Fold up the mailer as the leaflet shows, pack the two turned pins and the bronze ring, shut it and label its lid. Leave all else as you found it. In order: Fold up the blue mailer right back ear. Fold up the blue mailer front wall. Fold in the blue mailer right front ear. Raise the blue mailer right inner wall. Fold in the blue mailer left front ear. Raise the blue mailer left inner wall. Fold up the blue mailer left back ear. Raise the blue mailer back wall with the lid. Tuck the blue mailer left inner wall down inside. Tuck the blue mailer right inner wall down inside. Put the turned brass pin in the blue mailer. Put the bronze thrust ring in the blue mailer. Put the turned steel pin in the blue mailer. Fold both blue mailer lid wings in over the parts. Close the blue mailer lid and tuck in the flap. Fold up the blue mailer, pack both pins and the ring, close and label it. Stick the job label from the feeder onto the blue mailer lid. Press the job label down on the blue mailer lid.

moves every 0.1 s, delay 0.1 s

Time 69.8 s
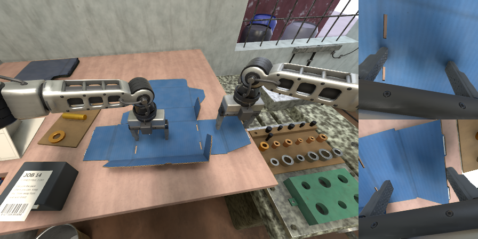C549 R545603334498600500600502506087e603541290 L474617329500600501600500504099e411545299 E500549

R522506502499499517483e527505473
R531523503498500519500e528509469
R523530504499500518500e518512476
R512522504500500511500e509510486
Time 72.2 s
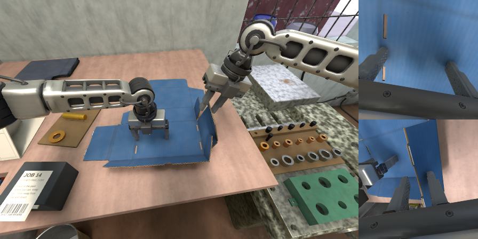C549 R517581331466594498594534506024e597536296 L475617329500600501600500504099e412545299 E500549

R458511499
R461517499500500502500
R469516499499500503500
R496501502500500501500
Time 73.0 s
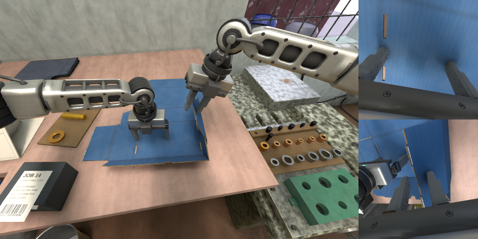C549 R516578331470595498595530506041e594534296 L474616328500600500600500506095e411544297 E500549

R544488503501500489500 L476485489500498500468
R516493501501500490500 L463487482
R486499501500500491500e479489514 L453490478500499499471e458488471
R465507500500500491500 L448495477e457488465
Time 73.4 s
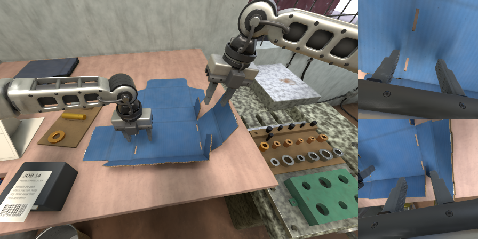C549 R523575332483599499598517507041e594530297 L460610322500600500600500508034e397540289 E500549

R458514500501500491511 L448500475500500500474
R463525500501500492500 L450502473
R472535499501500493510 L454504470499500500493
R481543499501500494500 L471505460
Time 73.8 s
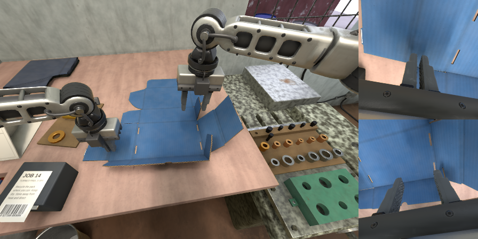C549 R508585332495600500600505507062e578531304 L439611310501600500600499508000e381537271 E500549

R488547499500500495510 L490507450
R492548499 L508508448
R493547500501500500504 L519508455
R494540500 L528507473
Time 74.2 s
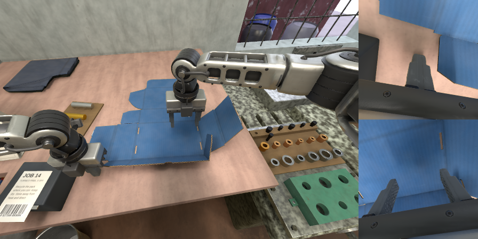C549 R504605331500600500600500507076e570540305 L440614290501600500600499508000e376538261 E500549

R496532500 L530506491
R498524500 L520504500e513505523
R499520500
R500517499500500500500 L501500500500500500500
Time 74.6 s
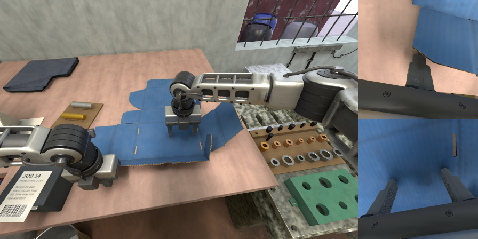C549 R503616331500600501600500507076e568546304 L448615288500600500600500508000e381541269 E500549

R502516498
R502515497
hold
hold
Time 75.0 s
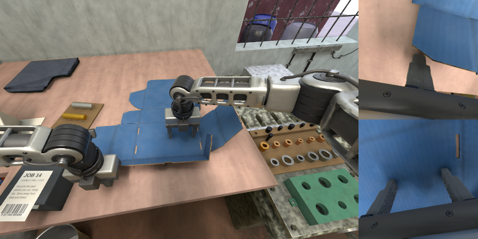C549 R503617332500600501600500507076e568547305 L448615288500600500600500508000e381541270 E500549

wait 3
L499500502
L499500503
hold
hold
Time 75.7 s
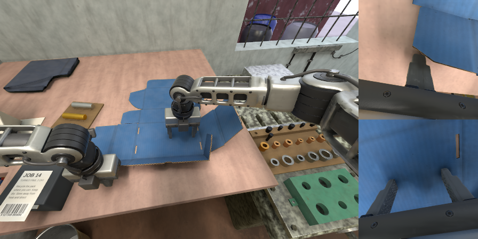C549 R503617332500600501600500507076e568547305 L448615288500600500600500508000e381541270 E500549

hold
L499501516
L498501530
L497500538
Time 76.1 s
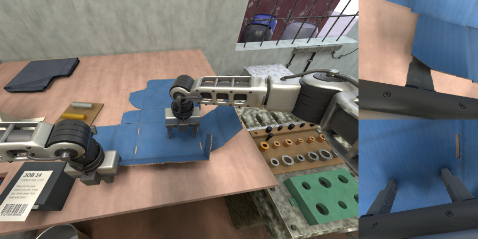C549 R503617332500600501600500507076e568547305 L447615294500600500600500508000e382541272 E500549

L497500539
L497501535
L499501530
L504500531
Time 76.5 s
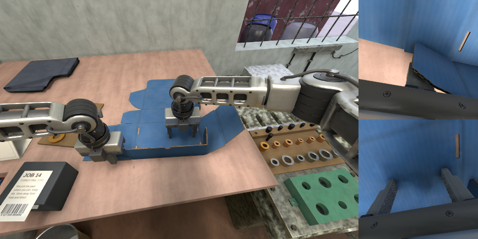C549 R503617332500600501600500507076e568547305 L446615308500600500600500508000e385540276 E500549

L511500533
L521501531
L530501526500500499500
L534501517500500496500
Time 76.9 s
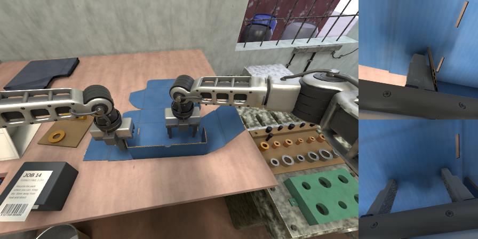C549 R503617332500600501600500507076e568547305 L455615320501600500600499507000e394542286 E500549

L534501508501500493500
L533501498501500492500e510503508
L531501490500500493500
L525500485500500494500
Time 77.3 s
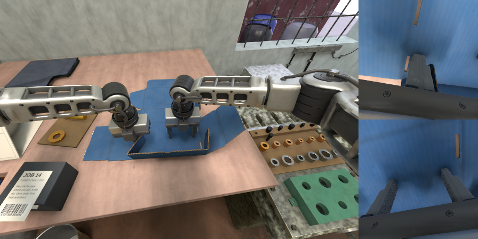C549 R503616332500600501600500507076e568546305 L468615320511599501599489508000e399544290 E500549

L519500484500500494500
L512501487500500495500
L506501492500500497500
L496499506
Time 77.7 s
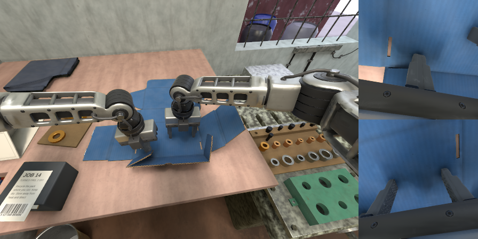C549 R503616332500600501600500507076e568546305 L474615315517599501598483507000e399545290 E500549

L486498520
L476499534
L471499540500500501515
L465499535500500502500
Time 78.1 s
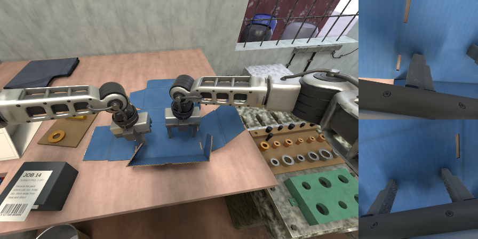C549 R503616332500600501600500507076e568546305 L465614326517599501598483507003e397544289 E500549

L458499524500500503537
L452500508500500504500
L450500496499500504525
L449500489499500504500
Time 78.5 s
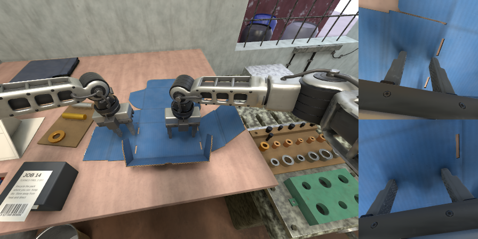C549 R503616332500600501600500507076e568546305 L446614331512599501599488507065e389541282 E500549

L451500487500500504525
L458501488500500505500
L468502490499500504500
L482508495499500503500
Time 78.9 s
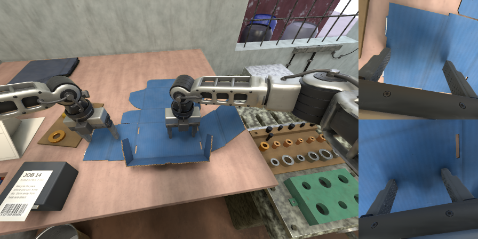C549 R503616332500600501600500507076e568546305 L428613326507600501600493507090e381539271 E500549

L494513499
L500510501
hold
hold
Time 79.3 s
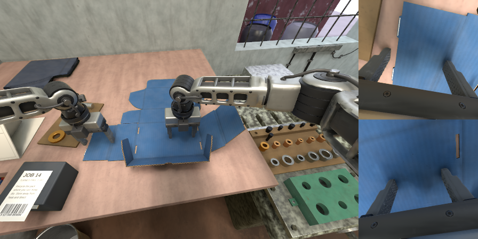C549 R503616332500600501600500507076e568546305 L427616325505600500600495507090e381540271 E500549

L506502501e502497504
L512502501
L513501501
L508501502
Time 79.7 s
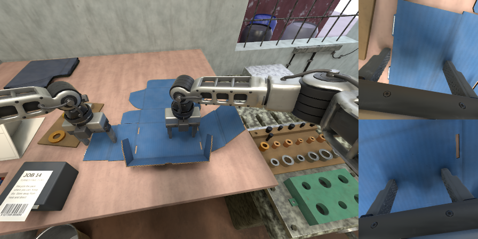C549 R503617332500600501600500507076e568547305 L429617325504600500600496508091e382539273 E500549

L506499502
L506497501
L506494501
L506492502
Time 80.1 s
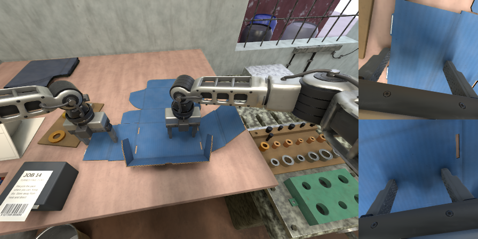C549 R503617332500600501600500507076e568546305 L429616325504600500600496508092e383539273 E500549

L507490502
L509487502
L512483502
L515480502
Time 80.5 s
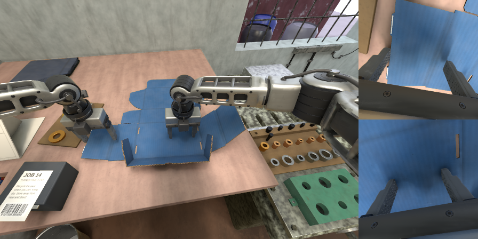C549 R503617332500600501600500507076e568547305 L430610325503600500600497508092e382537273 E500549

L521478502
L522479503500500496488
L500490501500500490500
L477505499501501483488
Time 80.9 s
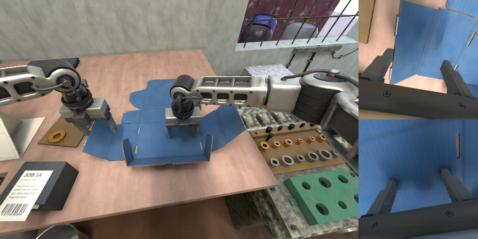C549 R502617332500600501600500507075e568547305 L434602325507600500599493508080e382535273 E500549

L468522499501500481500
L476529500502500483500
L488522501501500490500
hold
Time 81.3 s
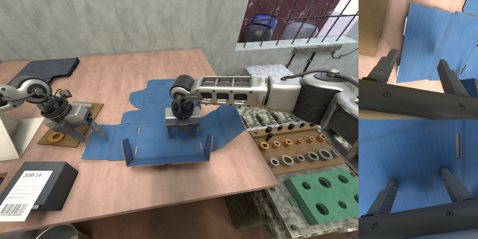C549 R503617332500600501600500507075e568546305 L424611325529596502595471507070e376538262 E500549

hold
L500501501
L500502501500500500495
L504505501500500497500
L508506502500500494494
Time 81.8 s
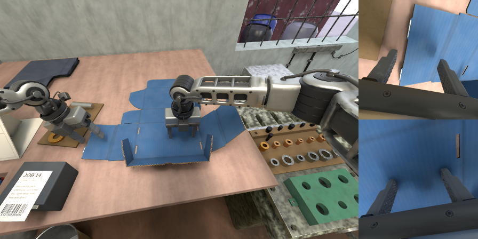C549 R503617332500600501600500507075e568547305 L424611325530595502595470507065e376538262 E500549

L512501502500500493500
L513492502500500493490
L514479502501500493500
L514469502501500492490
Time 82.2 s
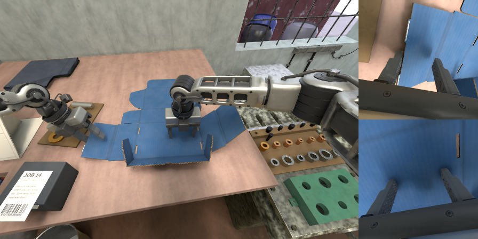C549 R503617332500600501600500507075e568547305 L428610325539592503592461507050e376538261 E500549

L511468502500500493500
L511472502500500495500
L517472503500500499500e501491505
L523471503499500503500
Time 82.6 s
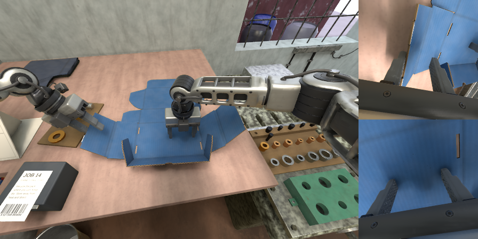C549 R503617332500600501600500507075e568547305 L433597325546589504588454507041e376535261 E500549

L531471504499501505500
L535474504499500506495
L540478504499500507500
L543484505500500507494
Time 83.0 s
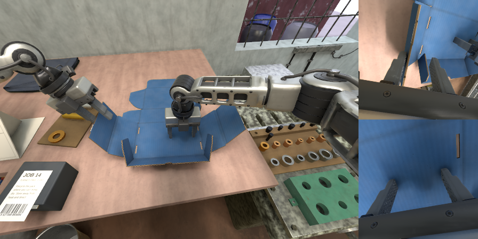C549 R503616332500600501600500507075e568546305 L446584326539592503592461507036e380532271 E500549

L545491505500500504500
L545498505500500501494
L542505504e522499526
L539510504e523500524
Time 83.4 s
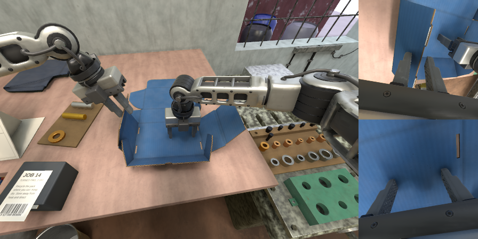C549 R503616332500600501600500507075e568546305 L465581328534594503594466507024e390531284 E500549

L535513504500500497500
L528513503500500496500
L503500502500500499500
L478486500499500503506
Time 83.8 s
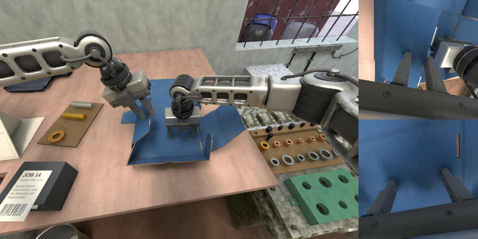C549 R503616332500600501600500507075e568546305 L478585328536593503593463507024e396532290 E500549

L459480499499500505500
L452482498499500506516
L450485498499500509500
L455489500499500510500
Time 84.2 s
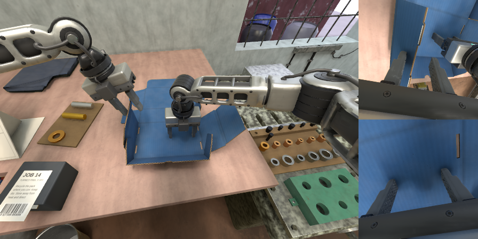C549 R503616332500600501600500507075e568546305 L461577327529596502595471507040e388528281 E500549

L471495513499500509500
L488500529499500508503e513493515
L496503544499500507500e525494527
L497506553500500506514e531495530
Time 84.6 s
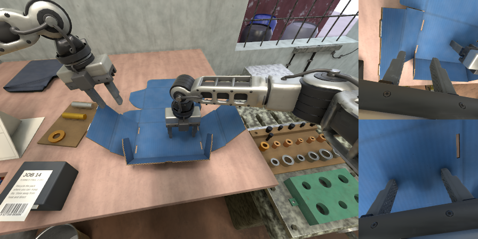C549 R503617332500600501600500507075e568547305 L451575335517599501598483507043e392526286 E500549

L496517552500500506500e532502528
L496528545500500506514
L498543528500500505500
L499553513500500504514
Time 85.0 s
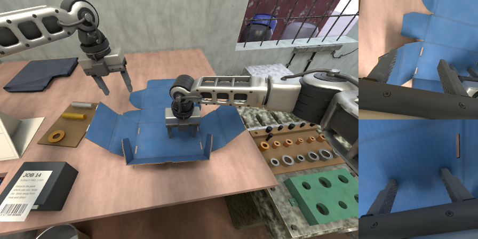C549 R503617332500600501600500507075e568546305 L449583354509600500599491508071e404529296 E500549

L499558504
L500557501501500501505
L499549499
L500538500
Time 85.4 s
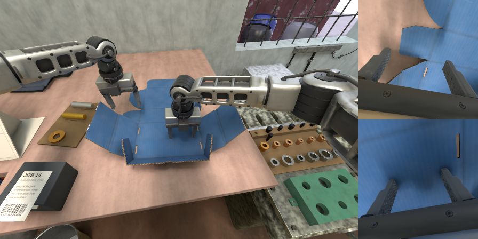C549 R503616332500600501600500507075e568546305 L449606355505600500600495508090e406539297 E500549

L500527501500500500500
L500520501
L500511501
L500504501
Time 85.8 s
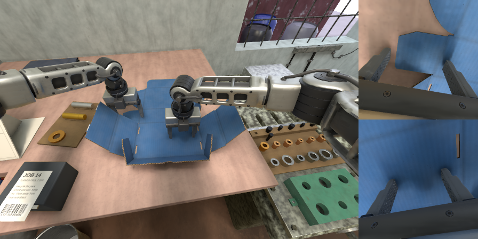C549 R503617332500600501600500507075e568546305 L449617355505600500600495508090e408543297 E500549

hold
hold
L505502502
L510502502
L511501502
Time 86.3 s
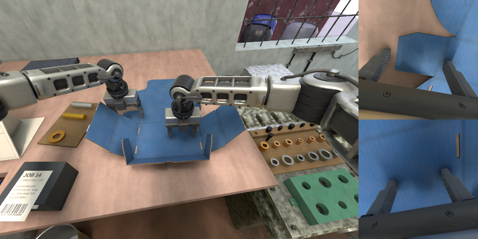C549 R503617332500600501600500507075e568547305 L450617355504600500600496508090e409543298 E500549

L508501502
L505499502
L505497502
L505494502
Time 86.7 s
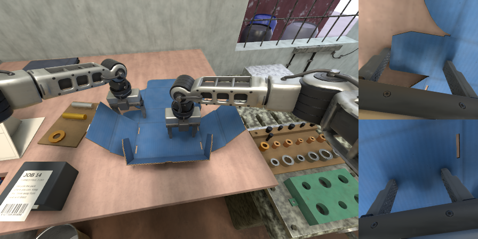C549 R503617332500600501600500507075e568546305 L451617355504600500600496508091e410543298 E500549

L506492502
L507490502
L508488502
L510486502
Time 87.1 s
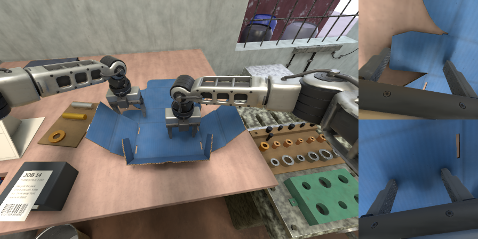C549 R503617332500600501600500507075e568546305 L452613355504600500600496508091e410541298 E500549

L513484502
L518483502
L522483503
L529484503
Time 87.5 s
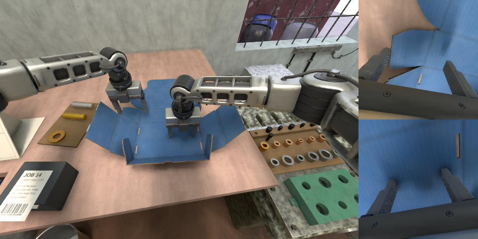C549 R503617332500600501600500506075e568547305 L455606356503600500600497508092e411538300 E500549

L534487503500501497479
L534494503
L531504503500501496470
L524514503499501496500
